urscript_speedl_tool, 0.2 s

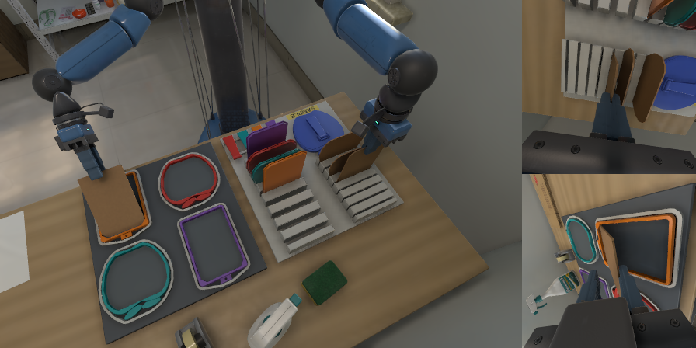R -419 615 349, 31 69 -66, -28 73 63, 30. L 261 558 387, 0 100 0, -41 0 91, 1. Base. Camera 741, 0 87 49, 100 0 0

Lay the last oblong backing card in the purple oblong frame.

speedl(in_tool([0.002, 0.103, 0.041, -0.37, 0.01, -0.01]), a=5) # right
rq_move(173) # right
speedl(in_tool([0.019, 0.000, -0.101, 0.01, 0.40, 0.00]), a=5) # left
rq_move(255) # left
set_base([0.000, 0.000, 0.00])
